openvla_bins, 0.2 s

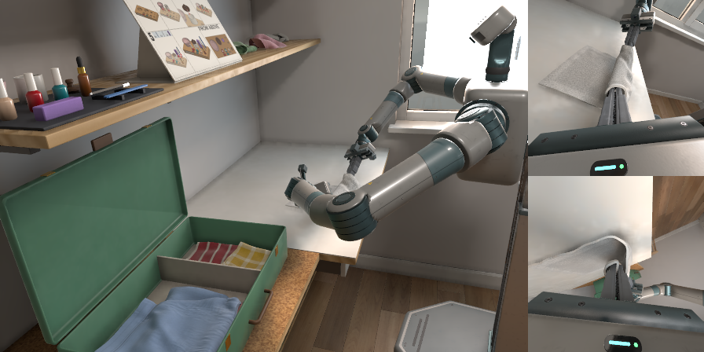R 352 10 1689, -43 77 -48, 57 -18 -80, 3. L 237 86 1526, 50 16 85, 83 -36 -42, 3. Base. Camera 738, -7 -92 -38

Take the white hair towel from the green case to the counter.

131 139 131 130 129 126 1 132 139 131 126 128 130 0 128 128 128
